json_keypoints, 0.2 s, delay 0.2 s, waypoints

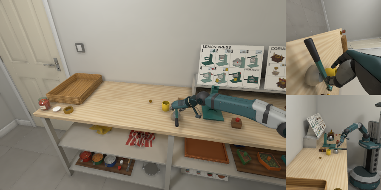R 767 365 89, 55 -21 -81, 43 90 6, 18, tips 15 23 124, 16 70 125, 6 43 74. Base. Camera 25 779 725, 82 -21 -53, -27 -96 -3
{"arm": {"points": [701.4, 390.0, 186.6, 758.9, 347.5, 88.3, 775.4, 382.2, 90.5], "thumb": [14.8, 23.4, 124.1], "index": [15.5, 70.4, 125.0], "middle": [6.0, 43.4, 74.4]}, "base": [0.0, 0.0, 0.000]}

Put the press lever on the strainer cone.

{"arm": {"points": [698.5, 393.8, 177.2, 759.1, 348.5, 82.1, 773.5, 383.3, 82.2], "thumb": [14.9, 23.2, 124.1], "index": [14.9, 70.7, 125.0], "middle": [5.6, 43.9, 75.1]}}
